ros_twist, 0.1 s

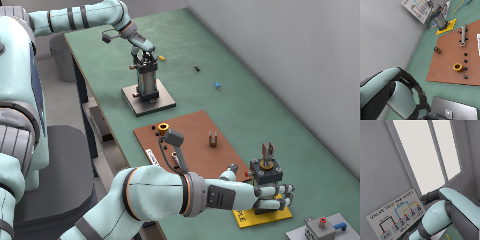R 410 -418 491, 72 57 -39, 63 -77 4, 81, tips 13 -10 103, 18 89 104, 3 90 105. L 376 450 183, 0 0 -100, -87 49 -1, 3, tips 15 -28 90, 15 -49 91, 6 -38 53. Base. Camera 161 -938 1066, 18 76 -62, 97 -25 -3

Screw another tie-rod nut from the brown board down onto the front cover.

right_twist: {linear: {x: -0.002, y: 0.003, z: 0.002}, angular: {x: 0.00, y: 0.00, z: 0.00}}
right_gripper: {position: 0.081}
right_thumb: {thumb_x: 0.000, thumb_y: 0.000, thumb_z: 0.000}
right_index: {index_x: 0.000, index_y: 0.000, index_z: 0.000}
right_middle: {middle_x: 0.000, middle_y: 0.000, middle_z: 0.000}
left_twist: {linear: {x: -0.025, y: 0.109, z: -0.014}, angular: {x: -0.03, y: -0.02, z: 0.19}}
left_gripper: {position: 0.000}
left_thumb: {thumb_x: 0.000, thumb_y: 0.000, thumb_z: 0.000}
left_index: {index_x: 0.000, index_y: 0.000, index_z: 0.000}
left_middle: {middle_x: 0.000, middle_y: 0.000, middle_z: 0.000}
cmd_vel: {linear: {x: 0.000, y: 0.000}, angular: {z: 0.00}}
